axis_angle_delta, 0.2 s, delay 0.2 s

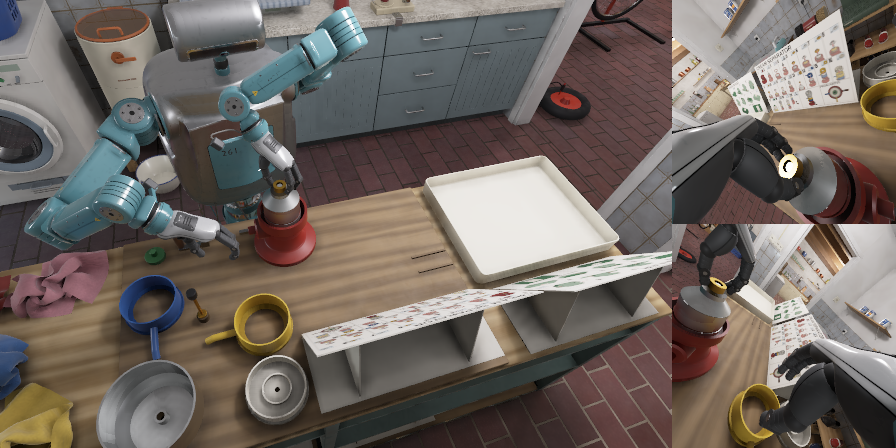R 497 -201 1055, 10 14 -99, 57 81 17, 58, tips 15 11 124, 24 83 125, 6 84 126. L 382 8 1057, 0 0 -100, -81 -59 0, 36, tips 15 -22 124, 24 -72 125, 6 -73 125. Base. Camera 1018 -246 1767, -51 35 -79, 52 85 4

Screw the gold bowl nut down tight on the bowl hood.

right position: 0.0 0.0 -0.1; rotation: 0.70 0.71 0.01 0.1; gripper: 5.9; thumb: 0.0 0.0 0.0; index: 0.0 0.0 0.0; middle: 0.0 0.0 0.0
left position: 0.0 -0.1 0.0; rotation: 0.00 -0.01 1.00 20.5; gripper: 2.6; thumb: 0.0 -0.8 -0.1; index: -0.1 0.3 -0.1; middle: 0.0 0.3 -0.1
base: 0.0 0.0 0.0
